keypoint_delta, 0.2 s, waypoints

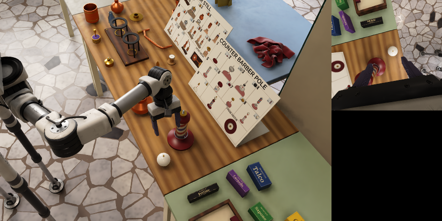R 23 968 644, 13 95 -27, -90 0 -44, 79. Base. Camera 1180, 1 80 60, 100 -2 0

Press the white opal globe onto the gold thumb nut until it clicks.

R470522494516491509539491473 B500500500
